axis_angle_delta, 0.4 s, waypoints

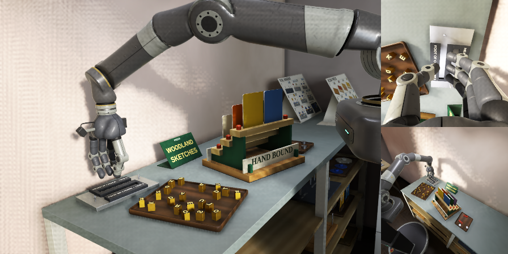R 792 -85 972, 0 0 -100, 89 -45 0, 14, tips 0 -23 176, 30 13 178, 0 14 178, -30 14 178. Base. Camera 293 763 1297, 27 -94 -21, -96 -26 -5

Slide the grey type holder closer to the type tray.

position: 0.0 0.0 0.0; gripper: 0.0; thumb: 0.0 0.8 0.0; index: 0.0 -0.6 0.0; middle: 0.0 -0.7 0.0; ring: 0.0 -0.7 0.0
